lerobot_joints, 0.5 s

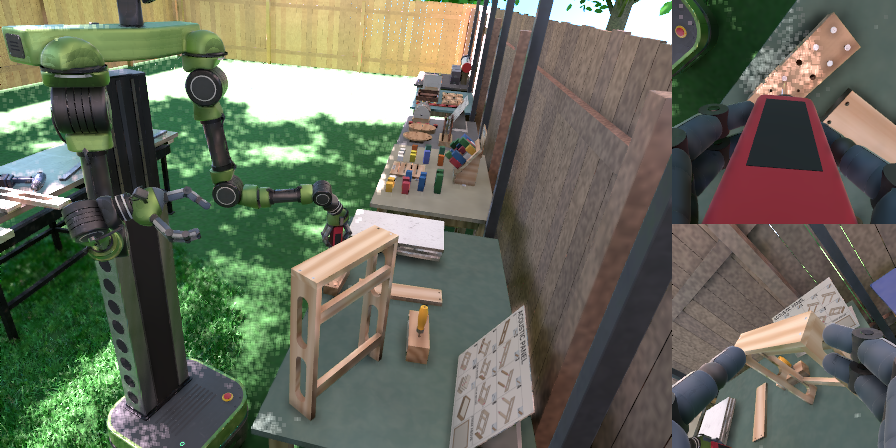R joints 41 -5 137 105 -86 80, 479 -258 1397, 89 41 -20, 22 -77 -60, 54, tips 0 -36 145, 12 35 146, -12 35 146. L joints 31 2 95 -14 -60 -158, 465 472 979, -1 -1 -100, 65 76 -2, 35, tips 0 25 143, 12 -26 146, -12 -26 146. Torso joints 832. Base. Camera 1154 -918 1867, -40 79 -46, 88 47 6
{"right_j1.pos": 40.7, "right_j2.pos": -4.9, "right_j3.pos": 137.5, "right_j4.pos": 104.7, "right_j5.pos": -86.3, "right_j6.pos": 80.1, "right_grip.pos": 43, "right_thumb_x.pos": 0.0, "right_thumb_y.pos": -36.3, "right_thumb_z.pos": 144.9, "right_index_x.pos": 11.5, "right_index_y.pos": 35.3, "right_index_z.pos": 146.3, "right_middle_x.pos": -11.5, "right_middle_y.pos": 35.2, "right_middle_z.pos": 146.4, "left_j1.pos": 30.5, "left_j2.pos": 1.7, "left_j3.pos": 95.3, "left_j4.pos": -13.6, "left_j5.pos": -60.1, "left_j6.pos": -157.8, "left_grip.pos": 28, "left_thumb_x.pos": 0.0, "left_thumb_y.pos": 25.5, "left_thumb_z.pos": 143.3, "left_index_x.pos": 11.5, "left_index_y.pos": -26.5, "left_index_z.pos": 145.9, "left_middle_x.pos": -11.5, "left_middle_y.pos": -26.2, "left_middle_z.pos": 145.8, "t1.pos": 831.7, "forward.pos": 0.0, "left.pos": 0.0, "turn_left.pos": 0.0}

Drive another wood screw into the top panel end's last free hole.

{"right_j1.pos": 40.7, "right_j2.pos": -4.9, "right_j3.pos": 137.5, "right_j4.pos": 104.7, "right_j5.pos": -86.3, "right_j6.pos": 80.0, "right_grip.pos": 44, "right_thumb_x.pos": 0.0, "right_thumb_y.pos": -35.9, "right_thumb_z.pos": 145.0, "right_index_x.pos": 11.5, "right_index_y.pos": 35.6, "right_index_z.pos": 146.3, "right_middle_x.pos": -11.5, "right_middle_y.pos": 35.5, "right_middle_z.pos": 146.4, "left_j1.pos": 30.6, "left_j2.pos": 1.6, "left_j3.pos": 92.0, "left_j4.pos": -14.1, "left_j5.pos": -56.8, "left_j6.pos": -157.0, "left_grip.pos": 16, "left_thumb_x.pos": 0.0, "left_thumb_y.pos": -14.4, "left_thumb_z.pos": 121.4, "left_index_x.pos": 11.5, "left_index_y.pos": 7.9, "left_index_z.pos": 131.8, "left_middle_x.pos": -11.5, "left_middle_y.pos": 7.8, "left_middle_z.pos": 131.7, "t1.pos": 831.7, "forward.pos": 0.0, "left.pos": 0.0, "turn_left.pos": 0.0}
